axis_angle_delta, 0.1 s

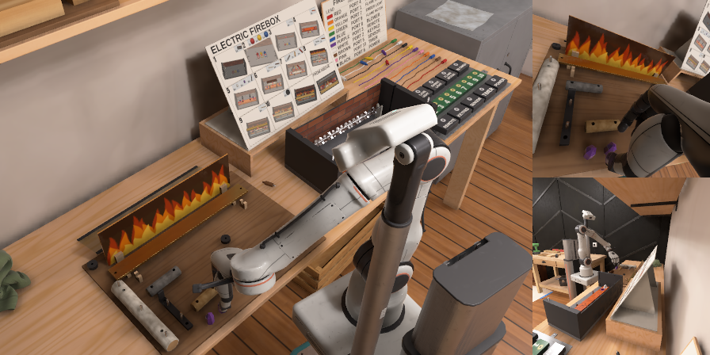R 262 353 80, 3 14 -99, 95 -31 -1, 25, tips 21 34 177, 22 99 178, 9 62 105, -14 57 93, -31 56 84. Base. Camera -438 666 1199, 61 -40 -68, -54 -84 0

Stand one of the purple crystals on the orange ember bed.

position: 0.0 -0.1 -1.2; gripper: 1.6; thumb: 0.0 0.3 0.0; index: 0.0 -0.3 0.0; middle: 0.0 0.0 0.0; ring: 0.0 0.0 0.1; little: 0.1 0.0 0.1
base: 0.0 0.0 0.0
